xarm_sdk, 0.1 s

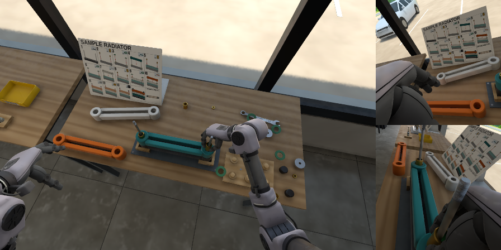R 434 -173 149, -19 30 -93, 86 51 -1, 16, tips 15 30 124, 22 59 125, 5 63 125, -12 43 55, -28 40 51. L 450 311 336, 0 -20 -98, -100 0 0, 96, tips 15 12 123, 26 -105 124, 5 -106 125, -16 -106 122, -40 -102 103. Base. Head -17 64. Camera 219 -18 874, 42 -13 -90, -30 -96 0
right.set_servo_cartesian([433.7, -172.6, 148.6, -179.3, -20.8, 120.3])
right.set_gripper_position(144)
right.move_thumb(14.8, 29.7, 124.1)
right.move_index(21.5, 59.4, 125.2)
right.move_middle(5.0, 62.6, 125.3)
right.move_ring(-11.8, 43.0, 55.3)
right.move_little(-27.8, 40.4, 51.0)
left.set_servo_cartesian([449.8, 310.7, 335.8, -179.9, -11.4, -89.9])
left.set_gripper_position(850)
left.move_thumb(15.0, 12.0, 123.1)
left.move_index(25.9, -105.4, 124.4)
left.move_middle(5.0, -106.2, 125.3)
left.move_ring(-16.1, -106.3, 121.7)
left.move_little(-39.7, -102.0, 103.2)
base.move(0.0, 0.0, 0.0)
head.move(-17.2, 64.2)

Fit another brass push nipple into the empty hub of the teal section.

right.set_servo_cartesian([433.9, -174.1, 142.4, -179.8, -18.2, 120.5])
right.set_gripper_position(11)
right.move_thumb(15.2, 44.6, 119.5)
right.move_index(21.6, 53.9, 123.3)
right.move_middle(5.0, 55.1, 122.5)
right.move_ring(-11.7, 43.0, 55.2)
right.move_little(-27.6, 40.5, 51.0)
head.move(-17.1, 64.2)
